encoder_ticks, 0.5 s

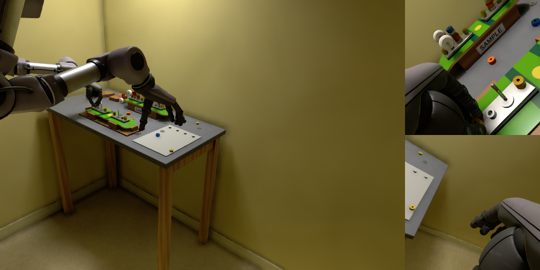R joints -36 30 139 9 -65 25, 306 -329 1006, 0 0 -100, 100 0 0, 96, tips 15 -12 123, 26 105 124, 5 106 125, -16 106 122, -40 102 103. L joints -22 15 105 8 -45 10, 352 356 846, 0 1 -100, -100 -6 0, 4, tips 17 -37 124, 21 -58 126, 5 -55 124, -11 -40 62, -27 -38 56. Torso joints 764. Base. Camera -116 -1002 1348, 61 67 -43, 77 -64 8
1642,2386,3631,2156,1313,2327,96,15,-12,123,26,105,124,5,106,125,-16,106,122,-40,102,103,1792,2223,3238,2134,1534,2166,4,17,-37,124,21,-58,126,5,-55,124,-11,-40,62,-27,-38,56,764,0,0,2048

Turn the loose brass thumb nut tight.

1642,2385,3631,2155,1312,2326,96,15,-12,123,26,105,124,5,106,125,-16,106,122,-40,102,103,1793,2296,3246,2343,1534,1938,0,15,-55,117,20,-45,121,5,-47,121,-11,-41,57,-27,-39,52,764,0,0,2048
